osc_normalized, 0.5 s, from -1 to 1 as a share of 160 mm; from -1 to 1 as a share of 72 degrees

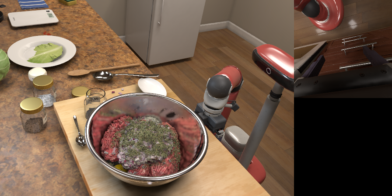R 282 168 818, 0 0 -100, 0 100 0, 110. Camera 882 704 1555, -42 -67 -61, -88 47 10

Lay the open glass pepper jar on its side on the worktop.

[0.001, 0.001, 0.321, 0.000, 0.000, 0.000, -1.00]
